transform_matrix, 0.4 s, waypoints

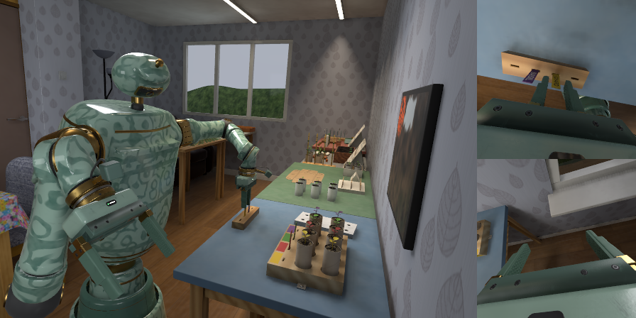R 455 -408 242, 71 1 -70, 0 -100 -1, 110. L 350 343 82, 0 0 -100, 0 -100 0, 31. Base. Camera 730 -740 502, -36 91 -20, 93 37 5
right matrix: 0.702 0.001 0.712 0.455 -0.005 -1.000 0.007 -0.408 0.712 -0.008 -0.702 0.242; gripper: 0.110
left matrix: 1.000 0.001 0.004 0.350 0.001 -1.000 0.000 0.343 0.004 0.000 -1.000 0.082; gripper: 0.031
base: 0.000 0.000 0.000

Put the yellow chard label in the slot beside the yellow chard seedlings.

right matrix: 0.702 0.001 0.712 0.455 -0.005 -1.000 0.007 -0.408 0.712 -0.009 -0.702 0.242
left matrix: 1.000 0.000 0.004 0.349 0.000 -1.000 0.000 0.343 0.004 0.000 -1.000 0.075; gripper: 0.025
